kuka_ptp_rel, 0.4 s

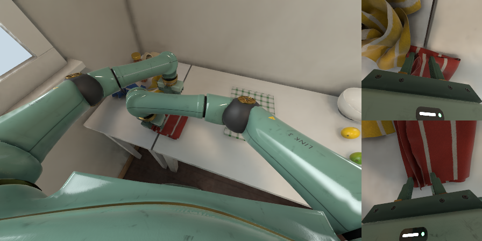R joints 77 -17 -94 71 92 -107 138, 412 158 26, 16 -4 -99, -23 -97 0, 44. L joints 78 19 -79 70 103 -103 68, 569 111 25, -4 -3 -100, -24 -97 4, 38. Torso joints 260. Base. Head 8 60. Camera 165 10 523, 50 7 -87, 14 -99 0

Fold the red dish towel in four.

R: PTP_REL {A1 -1.98, A2 4.39, A3 1.81, A4 6.28, A5 -8.29, A6 8.46, A7 -2.30}
L: PTP_REL {A1 3.08, A2 -3.67, A3 -6.01, A4 -1.48, A5 -1.70, A6 -7.25, A7 7.85}
